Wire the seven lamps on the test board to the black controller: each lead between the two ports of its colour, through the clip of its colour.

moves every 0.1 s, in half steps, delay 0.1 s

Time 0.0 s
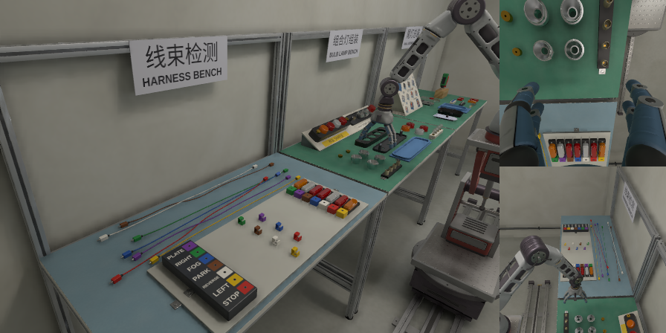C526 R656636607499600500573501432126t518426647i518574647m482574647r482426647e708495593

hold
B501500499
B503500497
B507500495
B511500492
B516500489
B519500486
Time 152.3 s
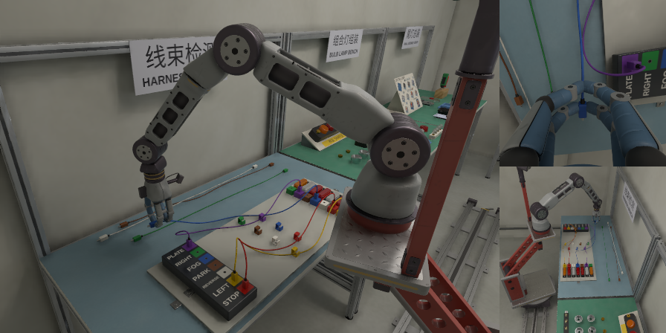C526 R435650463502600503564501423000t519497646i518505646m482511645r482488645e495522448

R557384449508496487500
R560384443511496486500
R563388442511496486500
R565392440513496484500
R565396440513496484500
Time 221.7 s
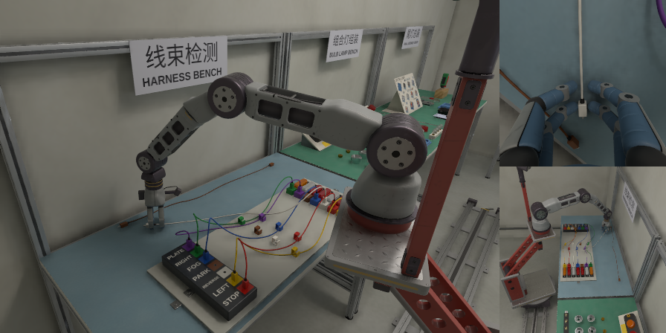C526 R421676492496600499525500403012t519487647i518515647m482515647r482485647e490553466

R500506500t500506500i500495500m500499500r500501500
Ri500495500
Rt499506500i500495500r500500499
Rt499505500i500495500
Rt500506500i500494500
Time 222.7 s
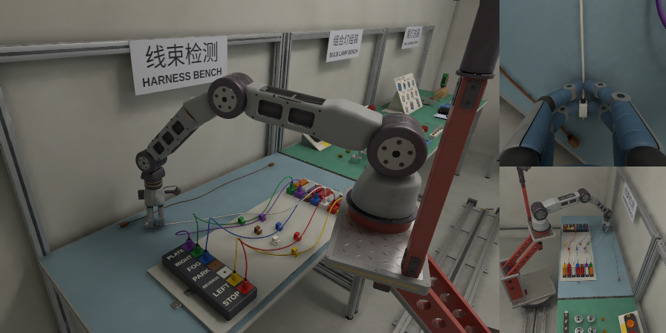C526 R421676492497600500525500403000t519495648i518508648m482513646r482487646e490553466

Rt499542462i500446441m500447449r500553449
Ri500447443
R502502500m500448450
R506488499500500500500t500540464r500553450
R511470498
R515450492500498498500
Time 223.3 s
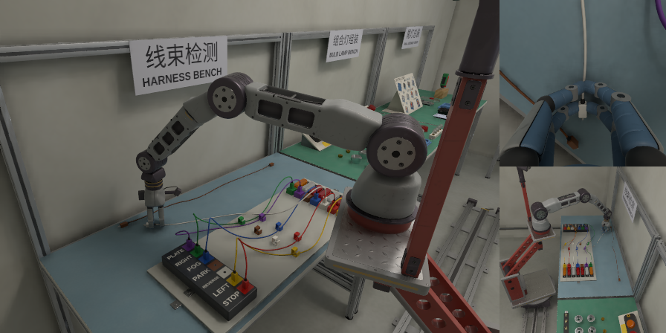C526 R422676492497600499525500403000t518499645i518507646m482511645r482488645e491552466

R523440484501496496500
R531428473501496494500
R537418464501494494500
R544410455501492492500
R550404446504490489500
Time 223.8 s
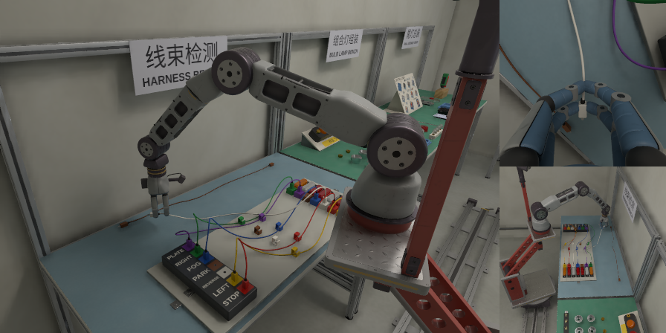C526 R428660487500600500528500404000t519499645i518507646m482511645r482488645e494534462

R555402436504488487500
R559400429504488487500
R561400427504488487500
R561402425505488485500
R562406423505486485500
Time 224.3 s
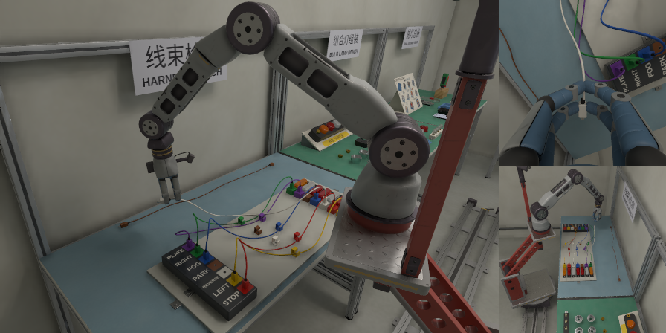C526 R443635471509599505537501407000t519499645i518507646m482511645r482488645e504508450

R562408423507486485500
R562410421507486485500
R564416422507486483500
R564424422507484483500
R564430420509482483500
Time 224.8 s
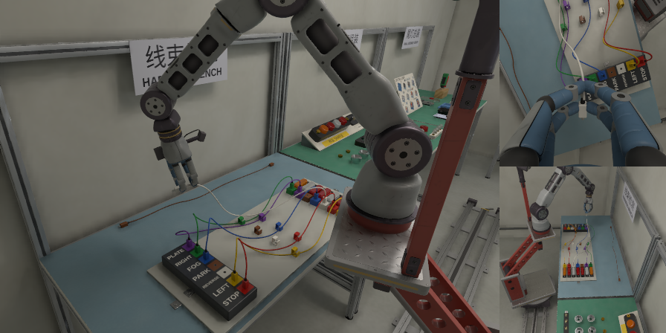C526 R460611451520597512549501413000t519499645i518507646m482511645r482488645e518489435

R562438419509482483500
R562444419509482483500
R562454423511484486500
R561462425511484486500
R556472434511484486500
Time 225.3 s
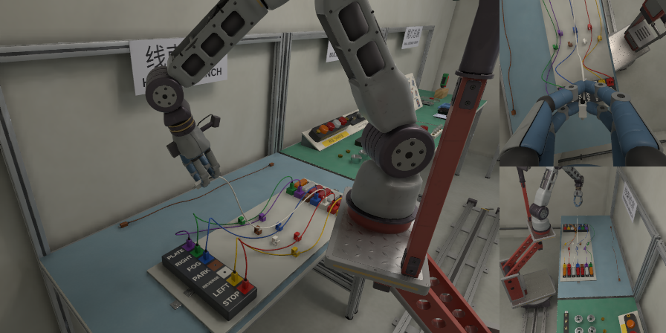C526 R477596431530592524562501422000t519499645i518507646m482511645r482488645e532479422

R548480441508486487500
R541486452506488491500
R533494463505490493500
R524504476505494495500
R519510483503496496500t499539464i500447443
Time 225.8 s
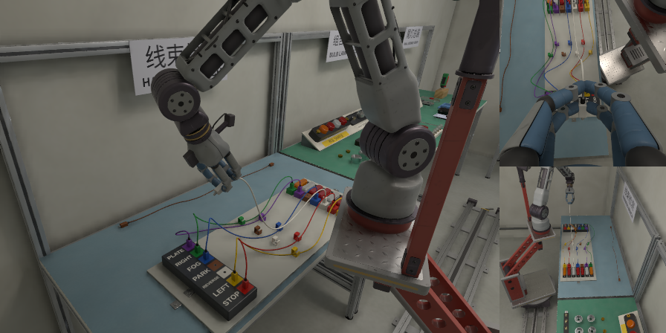C526 R489591417534587535571500430000t519499645i518507646m482511645r482488645e538477413

R512512492501498496500t499536470i500450452m500451458r500549458
R509514495t499540465i500446443m500448450r500553450
R504516499
R504514501t500540465
R502512502
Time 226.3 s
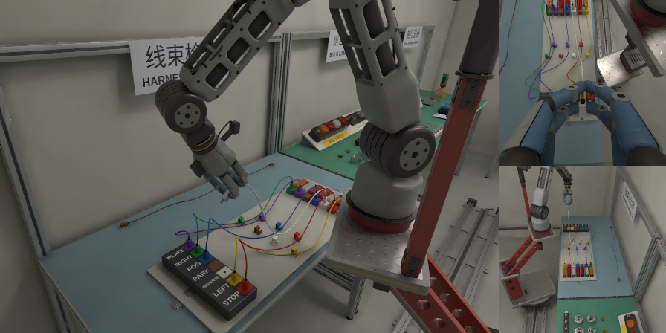C526 R492594415536586537572500431000t518499645i518507646m482511645r482488645e537477411

R504510503
R502506500
R500504500
hold
hold
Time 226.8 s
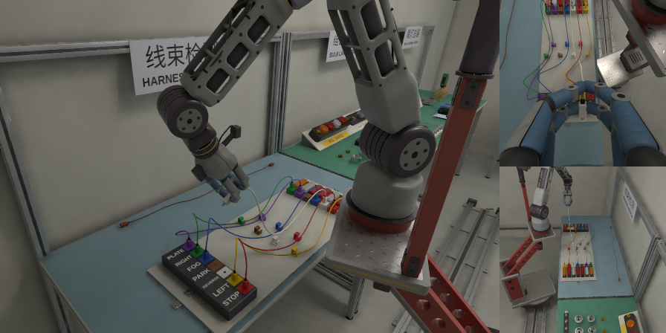C526 R493596415536586537572500431000t518499645i518507646m482511645r482488645e536478411

R500500500
hold
hold
hold
R500500500502498500500
